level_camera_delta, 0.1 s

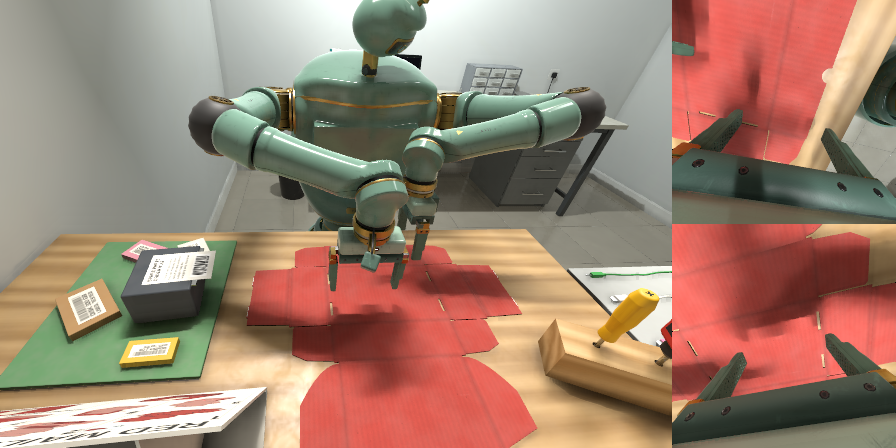R 78 437 409, 0 100 0, -100 0 -9, 110. L 192 435 549, 2 100 -8, -8 8 99, 110. Base. Camera 498, 3 59 81, 100 -5 0

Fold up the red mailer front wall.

R500506500 L501506500500498500500 B500500500
